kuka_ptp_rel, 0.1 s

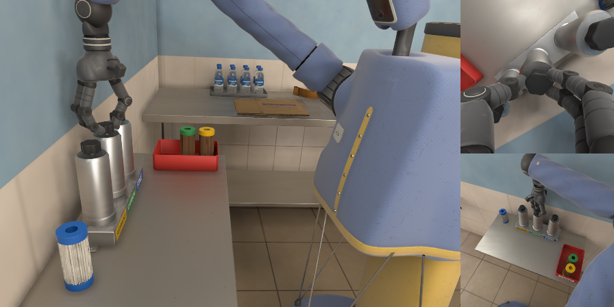R joints 128 19 -112 92 -81 36 114, 778 -38 237, 0 0 -100, 71 70 0, 29, tips 0 -27 175, 15 25 177, -15 24 177. Torso joints 463. Base. Camera 583 807 511, -13 -91 -39, -99 12 5

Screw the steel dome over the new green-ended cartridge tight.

PTP_REL {A1 -0.14, A2 0.10, A3 0.30, A4 -0.04, A5 -0.22, A6 -0.13, A7 9.12}
GRIP(14.5)
